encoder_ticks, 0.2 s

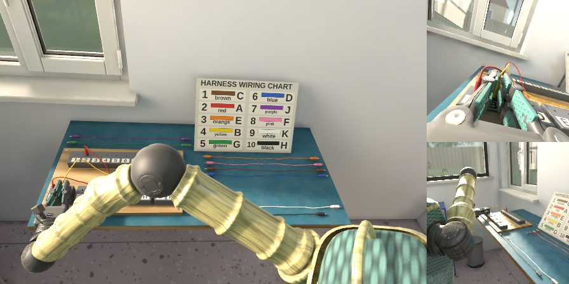R joints 121 -16 26 84 -109 -94 -39, 904 -21 74, 63 -77 1, -77 -63 -1, 11. Torso joints 465. Base. Camera 204 245 931, 37 -62 -69, -81 -58 10
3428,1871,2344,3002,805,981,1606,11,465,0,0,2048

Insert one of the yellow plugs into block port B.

3428,1871,2344,3001,805,981,1605,21,465,0,0,2048
